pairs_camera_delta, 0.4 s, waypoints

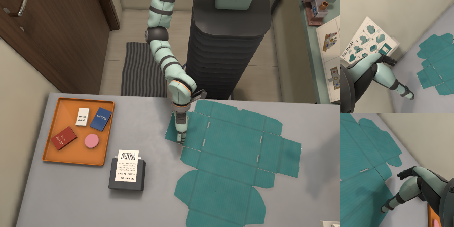R 46 61 872, 2 31 95, -9 95 -31, 81, tips 13 -10 103, 18 89 104, 3 90 105. L 457 -71 547, 1 33 94, 6 -94 33, 81, tips 13 10 103, 18 -89 104, 3 -90 105. Base. Camera 1779, -1 -33 -94

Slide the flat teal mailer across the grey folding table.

R: position x=+0 y=+1 z=+5 thumb thumb_x=+0 thumb_y=+0 thumb_z=+0 index index_x=+0 index_y=+0 index_z=+0 middle middle_x=+0 middle_y=+0 middle_z=+0 | L: position x=-1 y=+44 z=+36 rotation rx=+0.2 ry=+1.8 rz=+5.2 | base forward=+0 left=+0 turn_left=+0.0
